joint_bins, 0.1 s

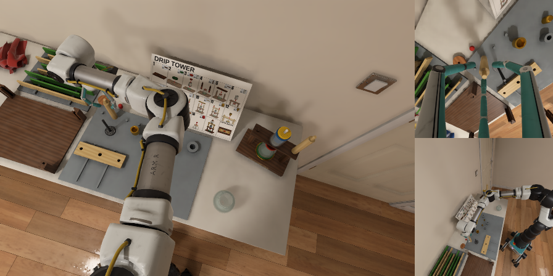R joints 71 53 -82 78 80 -80 -107, 625 -441 141, 0 0 -100, -67 75 0, 46, tips 0 -30 199, 26 15 200, -26 15 199. Torso joints 450. Base. Camera 45 -344 1001, 20 -33 -92, -69 -72 10

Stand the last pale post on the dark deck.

128 128 128 128 128 128 128 67 128 128 128 128 128 128 128 128 128 128 128 128 128
